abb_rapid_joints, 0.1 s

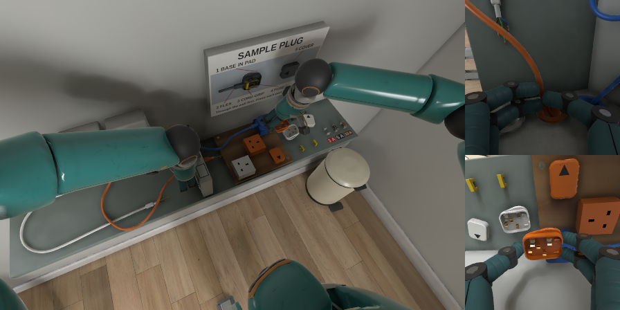R joints 81 58 -70 97 75 -82 -35, 537 -214 87, 23 -6 -97, -2 100 -7, 43, tips 0 -30 145, 12 30 146, -12 30 146. L joints 113 42 -116 100 -90 52 79, 497 104 46, 24 6 -97, 97 -4 24, 0, tips 0 8 130, 12 -11 129, -12 -6 132. Torso joints 482. Base. Camera 212 94 633, 43 -21 -88, -35 -93 5
T_ROB_R: MoveAbsJ [81.5,58.1,-69.6,96.6,75.2,-82.1,-35.0], vmax, fine, tool0;
T_ROB_R: g_MoveTo 43.3;
T_ROB_R: Set_thumb [0.0,-30.3,144.8];
T_ROB_R: Set_index [11.5,30.4,146.3];
T_ROB_R: Set_middle [-11.5,29.7,146.3];
T_ROB_L: MoveAbsJ [113.4,41.7,-116.0,100.0,-90.3,52.4,78.8], vmax, fine, tool0;
T_ROB_L: g_MoveTo 0.0;
T_ROB_L: Set_thumb [0.0,8.2,130.0];
T_ROB_L: Set_index [11.5,-11.3,129.5];
T_ROB_L: Set_middle [-11.5,-6.3,131.7];
Set_torso [482.3];
Set_base [0.0,0.0,0.0];

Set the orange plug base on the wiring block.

T_ROB_R: MoveAbsJ [81.2,54.1,-68.2,97.4,75.9,-81.4,-31.4], vmax, fine, tool0;
T_ROB_R: g_MoveTo 28.5;
T_ROB_R: Set_thumb [0.0,-3.2,135.1];
T_ROB_R: Set_index [11.5,8.4,140.4];
T_ROB_R: Set_middle [-11.5,8.9,140.4];
T_ROB_L: Set_thumb [0.0,2.6,126.6];
T_ROB_L: Set_index [11.5,-9.1,128.5];
T_ROB_L: Set_middle [-11.5,0.0,128.4];
